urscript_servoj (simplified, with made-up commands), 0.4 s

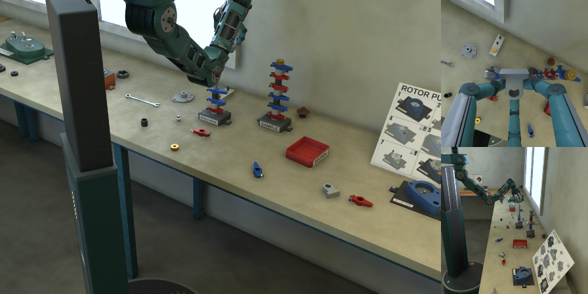R joints -35 40 97 44 -101 110, 492 384 336, 34 30 -89, 49 -86 -10, 30, tips 0 -24 151, 20 12 151, -19 11 151. Torso joints 772. Base. Camera -292 -1254 1037, 35 77 -53, 91 -40 2
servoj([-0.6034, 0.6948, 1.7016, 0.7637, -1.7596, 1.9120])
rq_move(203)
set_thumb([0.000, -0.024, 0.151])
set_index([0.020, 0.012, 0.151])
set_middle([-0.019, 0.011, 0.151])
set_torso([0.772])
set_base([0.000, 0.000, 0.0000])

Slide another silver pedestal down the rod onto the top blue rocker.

servoj([-0.7472, 0.9012, 1.3430, 0.5503, -1.6735, 2.3906])
rq_move(228)
set_thumb([0.001, -0.014, 0.147])
set_index([0.010, 0.000, 0.145])
set_middle([-0.014, 0.008, 0.149])
set_base([0.000, 0.000, -0.0001])
